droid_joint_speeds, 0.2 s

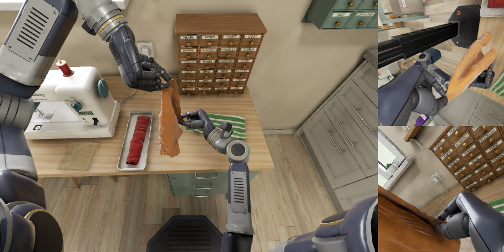R joints 72 -21 -69 104 55 -51 8, 471 36 423, 17 97 -17, 98 -18 0, 0, tips 13 40 124, 17 51 126, 7 45 63, -10 42 56, -22 42 51. L joints 33 86 -54 85 123 -108 -153, 424 57 634, 19 -81 -56, 83 -17 53, 0, tips 15 -40 123, 17 -54 124, 6 -45 63, -10 -43 56, -22 -42 51. Torso joints 586. Base. Head 0 55. Camera 105 1 904, 57 0 -82, 0 -100 0

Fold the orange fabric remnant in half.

[-0.04, 0.07, 0.07, 0.12, -0.11, -0.08, 0.01, 1.00, 0.000, 0.000, 0.000, 0.000, 0.000, 0.000, 0.000, 0.000, 0.000, -0.001, 0.007, -0.002, 0.000, 0.000, 0.000, 0.02, -0.03, -0.01, 0.02, -0.02, 0.00, -0.02, 1.00, 0.000, 0.000, 0.000, 0.000, 0.000, 0.000, 0.000, 0.000, 0.000, 0.000, 0.000, 0.000, 0.000, 0.000, 0.000, 0.000, 0.000, 0.000, 0.00, 0.00, 0.00]
